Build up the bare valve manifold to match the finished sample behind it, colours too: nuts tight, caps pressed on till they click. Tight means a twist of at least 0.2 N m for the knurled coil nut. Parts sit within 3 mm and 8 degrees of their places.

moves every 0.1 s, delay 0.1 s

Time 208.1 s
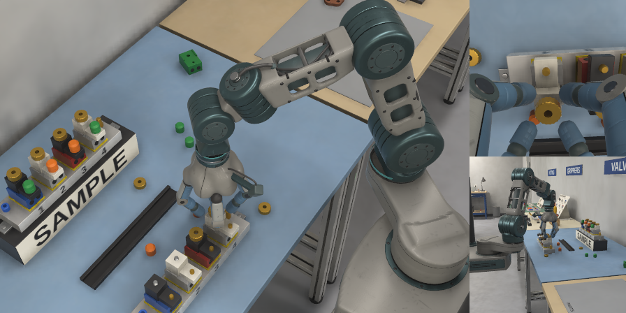C550 R492763432500600500403500477040t500471657i529500658m500529657r470500657e557670446

R501500500500440500500
R500500500500439500500
R500500500500439500500
R500500500500440500500
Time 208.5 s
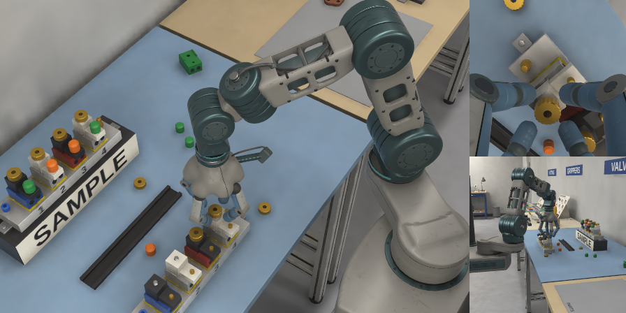C550 R492763432500600500458500409040t500471657i529500658m500529657r470500657e557670446

R500500500500440500500
R500500500501440500500
R500500500500440500500
R500500500500440500500t500512500i488500500m500488500r512500500e502503501
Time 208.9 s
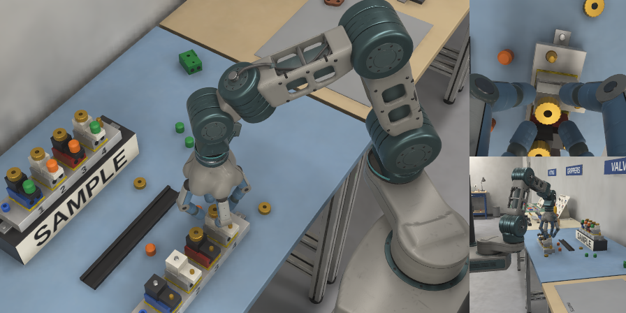C550 R492763432500600500544500410040t500471657i529500658m500529657r470500657e557669446

R500500500500440501500
R501499500500453501500t500511500i489500500m500489500r512500500
R500499500500477500500t500502499i495500498m500496498r504500498
R500500500500494500500t500506496i491500495m500491495r509500495
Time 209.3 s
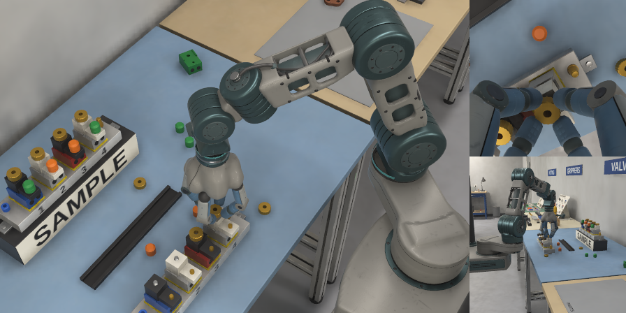C550 R492763432500600500597500475023t500479659i521500659m500521659r479500659e557670446

Rt500509494i485500491m500485491r514500491
Ri486500492m500486492
R500500500500514500500m500487493r513500493
R500500500500537500500
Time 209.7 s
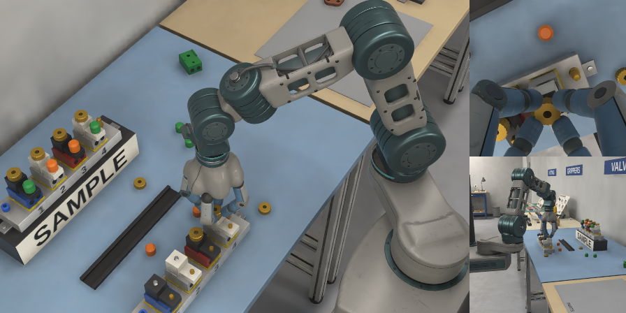C550 R492763432500600500597500475021t500480657i520500657m500520657r480500657e557670446

R500500499500554500500
R500500499500560500500
R500500500500560500500
R500500500500560500500
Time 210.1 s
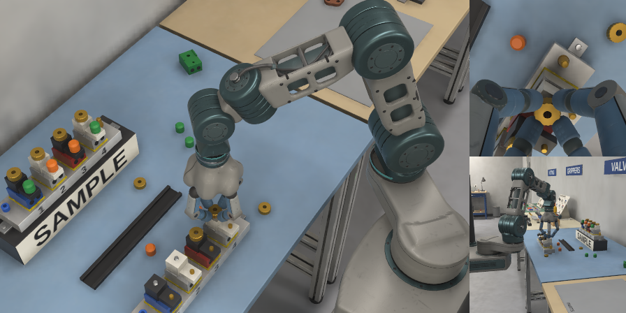C550 R492764432500600500560500420021t500480657i520500657m500520657r480500657e557670446

R500500500500561500500
R500500500500561500500e499503500
R499500500500560500500
R500500500500560500500
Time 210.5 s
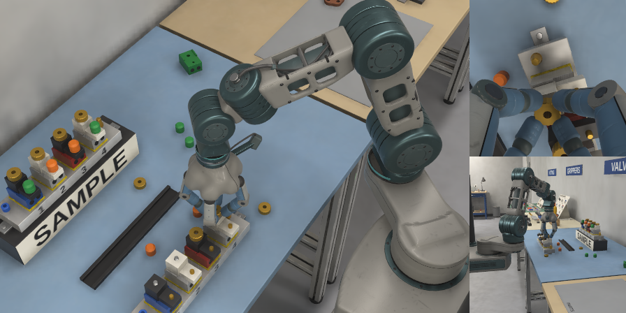C550 R492764432500600500475500403021t500480657i520500657m500520657r480500657e557670446

R500500500500561500500
R500500500500561500500
R500500500499560500500
R500500500499560500500
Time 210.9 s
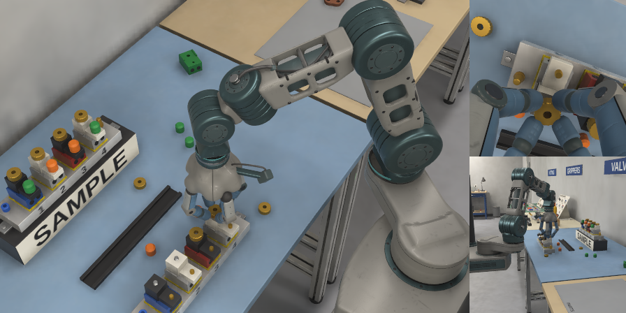C550 R492764432500600501409500459021t500480657i520500657m500520657r480500657e557670446

R500500500500560500500
R500500500500561500500
R500499500500561500500e501503501
R500499500500560500500
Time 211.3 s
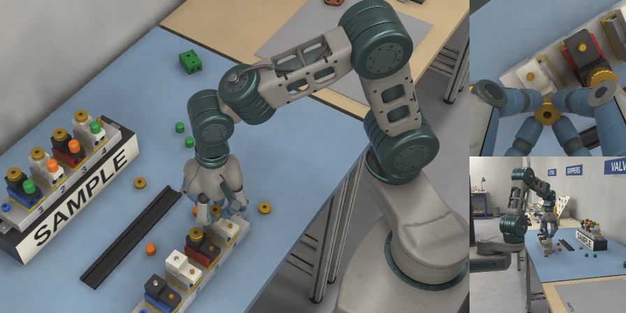C550 R492764432500600500411500546021t500480657i519500657m500520657r479500657e557669446

R500500500500560500500
R500500500500560500500
R501499500500560501500i487499494r513499494
R501499500500561501500
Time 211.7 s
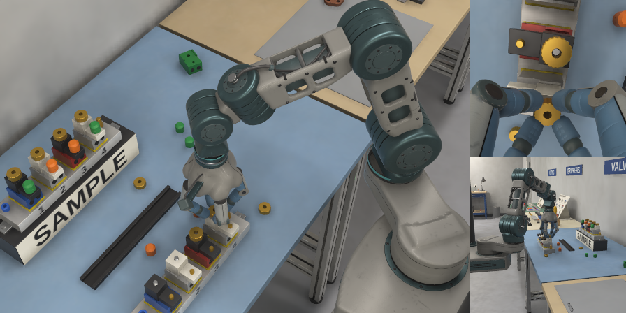C550 R492764432501600500480500598021t500480657i520500657m500520657r479500657e556670446

R500499500500561500500t500504498i493499497m500493497r507499497
R500499500500560500500t500501500i499500500m500501500r499500500
R500499500500533500500t500498500i502500500m500502500r498500500
R500498500500486500500t500496500i504500500m500504500r496500500
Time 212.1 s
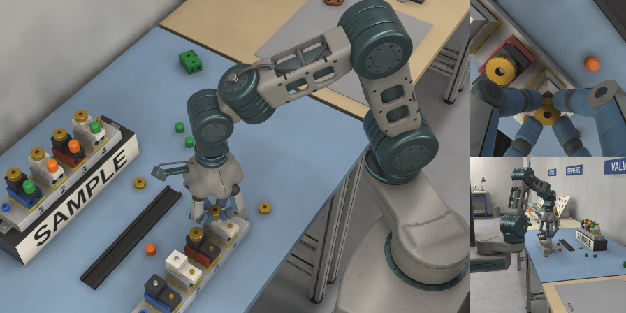C550 R492764432500600500565500576022t500479657i520500657m500521657r479500657e557669446

R500498500500452500500t500492500i508500500m500507500r493500500
R500499500500441500500i508500500m500507500
R501500500500440500500
R500500500500439500500
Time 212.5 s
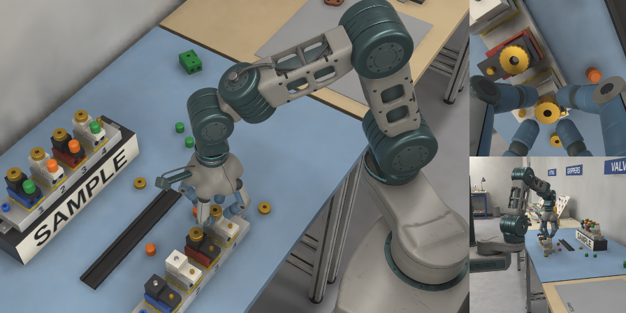C550 R492763432500600500522500598036t500472657i527500657m500527657r473500657e557669446

R500500500500439500500i501500500
R500500500500440500500e500503501
R500500500500440499500
R501500500500440499500
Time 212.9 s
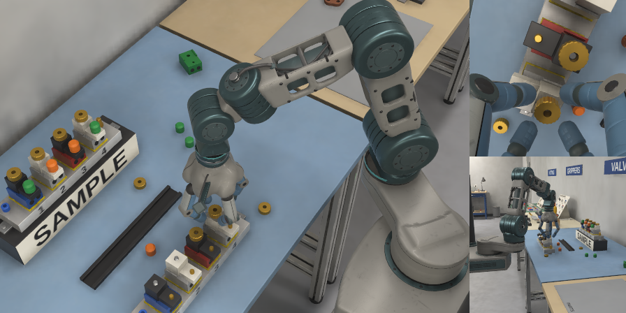C550 R492763432500600500437500578040t500471657i530500657m500529657r471500657e557669446

R499500500500440500500
R500500500500440500500
R501500500500439500500
R500500500500439500500
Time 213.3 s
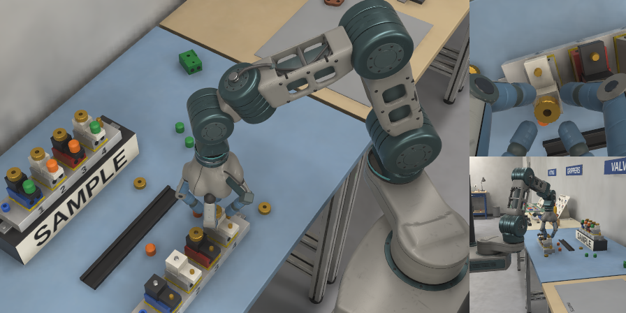C550 R492763432500600500400500499040t500471657i530500657m500530657r471500657e557669446

R499500500500440500500
R500500500500440500500
R500500500500440500500
R500500500500440500500
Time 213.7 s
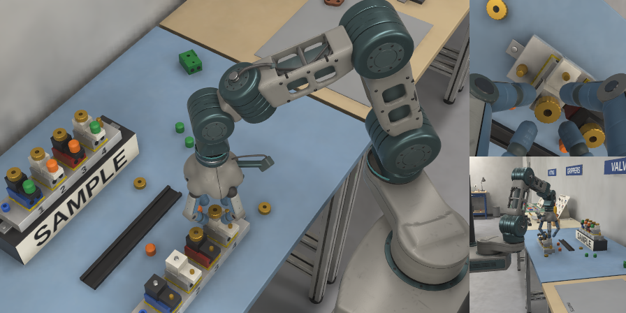C550 R492763432500600500439500421040t500471657i530500657m500530657r471500657e557669446

R500500500500440500500e501503501
R500500500500440500500
R501500500500440500500
R500500499500439500500
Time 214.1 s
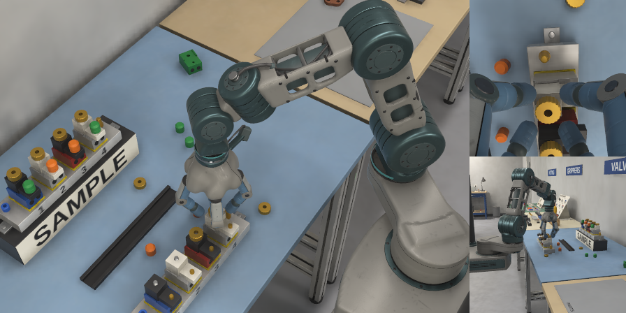C550 R492763432500600499523499403040t500471657i530500657m500530657r471500657e557670446

R500500500500439501500t500511500i489500500m500489500r511500500
R500500501500440501500i488500500
R500500500500454500500t500511500i488500500m500489500r511500500
R500500499500477500500t500501499i497500499m500498499r502500499
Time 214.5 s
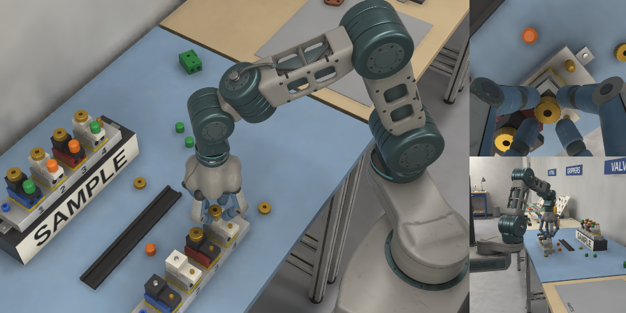C550 R492763432500600500591500458026t500478657i523500658m500523657r477500657e557670446

Rt500504497i493500496m500493496r507500496
Rt500508495i487500492m500487492r513500492
R500500500t500506497i491500495m500492496r508500496
R500499500500514500500
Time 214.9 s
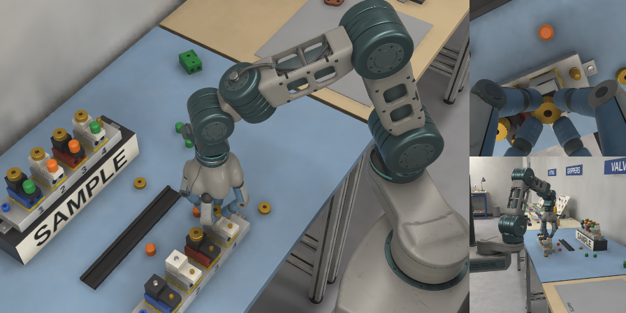C550 R492763432500600500597500477022t500479657i521500657m500521657r480500657e557670446

R500500500500537500500i492500496
R500501500500554500500m500492496r508500496
R500500500500560500500t500506497i490500495m500490495r510500495e502502501
R500500500500561500500t500507496i488500494m500489494r511500494
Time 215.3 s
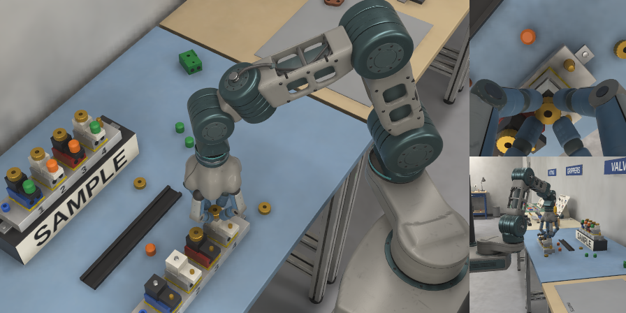C550 R492764432500600500577500436022t500480657i521500657m500521657r479500657e557670446

R500500500500561500500t500508496m500488494r512500494
R500500500500560499500
R500500500500560500500
R500500500500560500500t500507497
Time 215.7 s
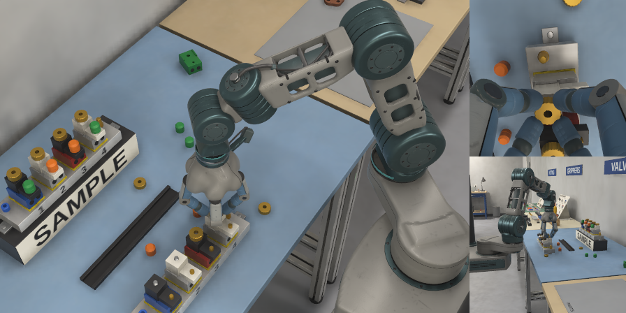C550 R492764432500600500497500400022t500480656i520500656m500520656r480500656e557670446

R500500500500561500500
R500500500500561499500
R500499500500560500500
R500500500500560500500e502502501
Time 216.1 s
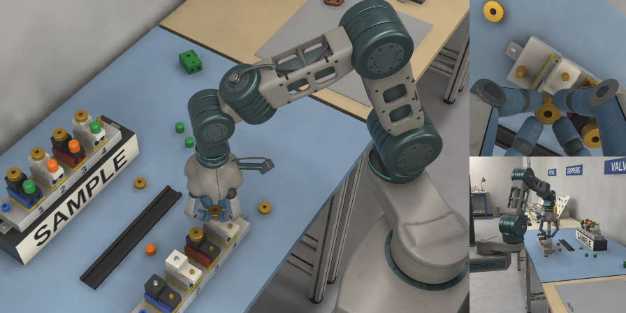C550 R492764432500600500420500440022t500480656i520500656m500520656r480500656e557669446

R500500500500560500500
R500499500500560500500
R500500500500561500500
R500499500500561501500
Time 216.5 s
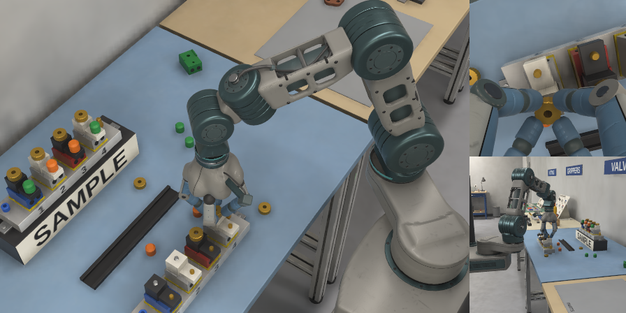C550 R492764432500600501403500525022t500480656i520500656m500520656r480500656e557670446

R500499500500560501500
R500500500500560500500
R500499500499560500500
R500499500500561500500
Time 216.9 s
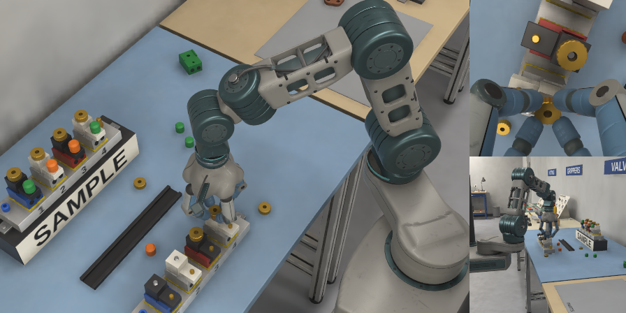C550 R492764432500600500470500595022t500480656i520500656m500520656r480500656e557669446

R500499500500561500500
R500499500500560500500t500504498i494499497m500494497r506499497e501501501
R500499500500560501500t500499500i499500500m500499500r499500500
R500499500500534501500t500498500i502500500m500502500r498500500
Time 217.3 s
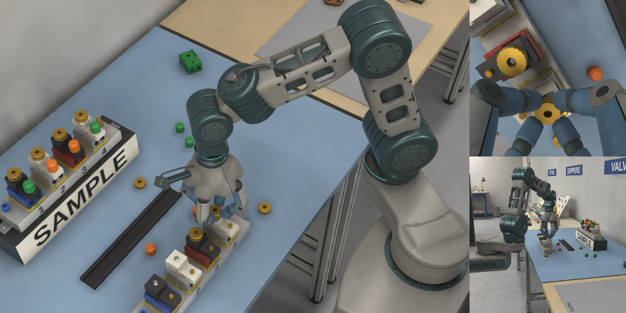C550 R492764432501600500546500589022t500480656i521500656m500521656r480500656e556669446

R500498500500486500500t500496500i504500500m500504500r496500500
R500498500500452500500t500494500i507500500m500506500r494500500
R500499500500441500500t500494501m500506501r494500501
R500500500500439500500m500505501
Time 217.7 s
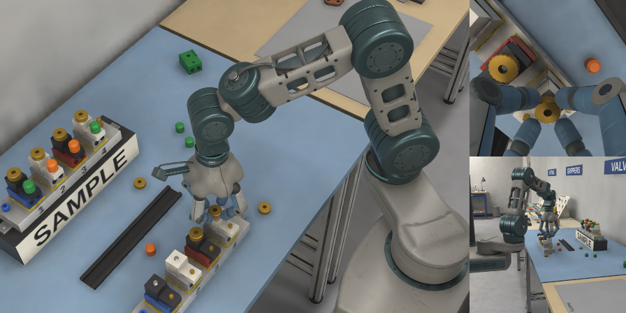C550 R492763432500600500543500590030t500475656i524500657m500524656r475500656e557669446

R500500500500439500500t500498501i503500501r497500501
R501500500500440500500
R501500500500440500500t500499500
R500500500500439500500e500504501
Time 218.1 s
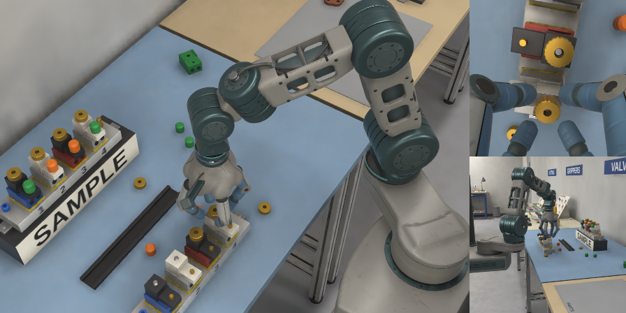C550 R492763432500600500456500590039t500471657i529500657m500529657r471500657e557669446

R500500500501440500500
R500500500500440500500
R499500500500440500500
R499500500500440500500
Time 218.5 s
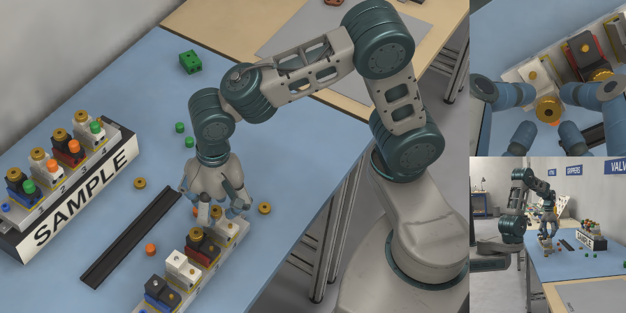C550 R492763432500600500402500521039t500471657i530500658m500529657r471500658e557670446

R501500500500440500500
R500500500500439500500
R500500500500439500500
R500500500501440500500
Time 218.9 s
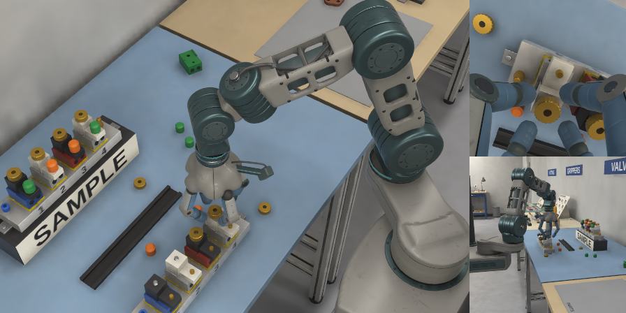C550 R492763432500600500423500437039t500471657i530500658m500529657r471500658e557670446

R500500500501440500500
R500500500500440500500
R500500500500440500500
R500500500500440500500
